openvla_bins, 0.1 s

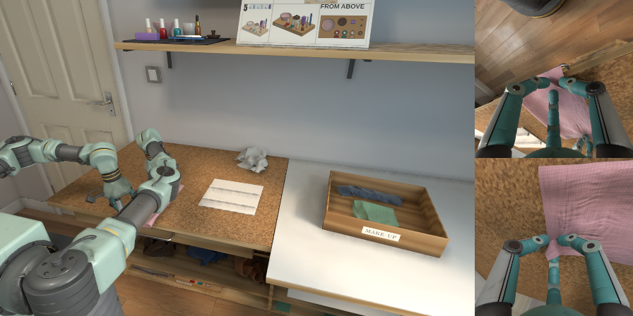R -339 101 1158, -2 72 70, -71 48 -51, 17, tips 0 -17 147, 13 7 146, -14 8 146. L -404 203 964, 16 89 43, -95 2 30, 17, tips 0 18 146, 13 -8 146, -13 -8 146. Base. Camera 666, 1 -88 -47

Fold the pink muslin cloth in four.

128 128 128 128 128 128 64 128 127 128 128 128 128 128 128 128 128 128 128 128 128 128 64 128 128 128 128 128 128 128 128 128 128 128 128
